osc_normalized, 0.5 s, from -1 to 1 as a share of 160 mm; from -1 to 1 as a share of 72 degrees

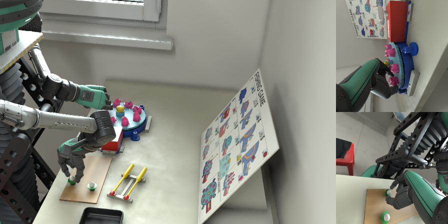R 252 -181 813, -1 -1 -100, -89 46 0, 11, tips 15 28 124, 15 66 125, 6 43 74, -10 40 66, -21 39 60. L 244 175 829, 16 78 -61, -99 15 -6, 15, tips 15 -25 124, 15 -65 126, 6 -45 62, -10 -44 56, -22 -42 51. Base. Camera 597 -1025 1549, -9 86 -51, 99 14 5

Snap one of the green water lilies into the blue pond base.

[0.000, 0.001, -0.003, 0.000, 0.000, 0.000, 0.95, 0.001, 0.028, 0.000, 0.009, -0.043, 0.001, 0.000, 0.000, 0.000, 0.000, 0.000, 0.000, 0.000, 0.000, 0.000, 0.042, -0.060, 0.290, -0.015, 0.024, -0.040, 0.49, 0.000, 0.028, 0.000, 0.000, -0.048, 0.000, 0.000, 0.003, 0.058, 0.002, 0.013, 0.045, -0.002, 0.010, 0.036, 0.000, 0.000, 0.000]
